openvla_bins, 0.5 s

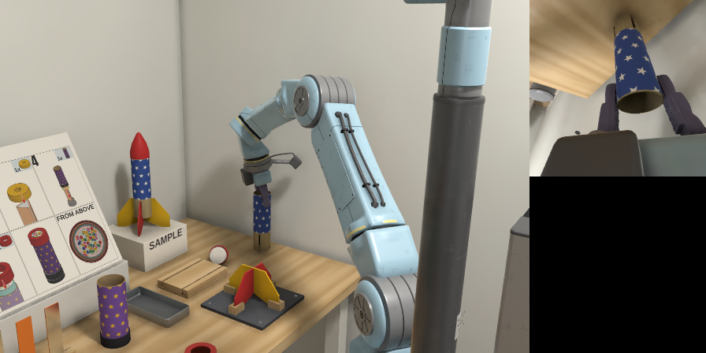R 2 61 1514, 19 92 35, -28 -29 91, 42. Camera 660, 1 -95 -30

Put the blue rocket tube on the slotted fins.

123 122 59 128 145 134 145
